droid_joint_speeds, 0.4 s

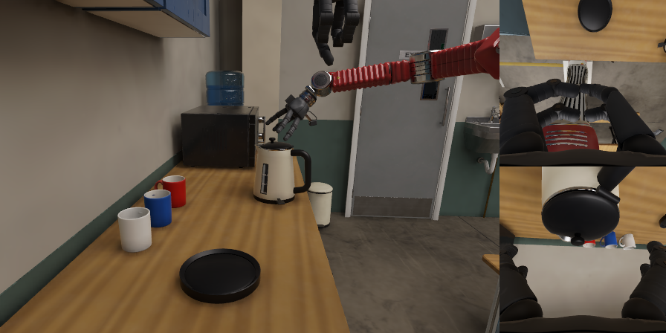R joints 41 84 -49 74 -67 40 54, 548 -653 249, 69 14 -71, -19 98 0, 126, tips 18 -97 131, 18 96 133, -18 97 132, -18 -96 133. L joints 114 2 -89 74 -67 99 -17, 466 -72 473, 0 0 -100, 0 -100 0, 0, tips 0 1 146, 18 -12 109, -18 -11 108, -18 11 109. Torso joints 636. Camera 562 504 438, 6 -96 -27, -100 -7 1

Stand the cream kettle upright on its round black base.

[-0.24, 0.01, -0.08, 0.00, 0.28, -0.27, -0.26, 0.00, 0.000, 0.035, 0.028, 0.000, -0.029, 0.023, 0.000, -0.034, 0.024, 0.000, 0.032, 0.023, 0.00, 0.00, 0.00, 0.00, 0.00, 0.00, 0.00, 1.00, 0.002, -0.004, 0.003, 0.000, 0.003, -0.002, 0.000, 0.000, 0.000, 0.000, 0.000, 0.000, 0.000]
